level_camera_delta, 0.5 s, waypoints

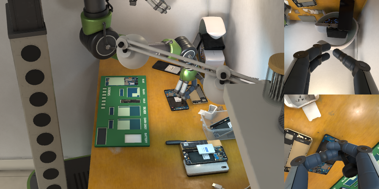R 173 1006 1373, -12 99 -11, -71 -17 -69, 0, tips 0 4 125, 12 -1 128, -12 4 128. L 99 752 1655, 77 64 -8, 8 4 100, 4, tips 0 11 146, 12 -10 147, -12 -10 147. Base. Camera 1054, 0 58 81, 100 0 0

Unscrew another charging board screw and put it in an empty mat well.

R500503500t500514487i500486490m500489493 L500500500500500500501t500501500i500500500m500500500 B500500500
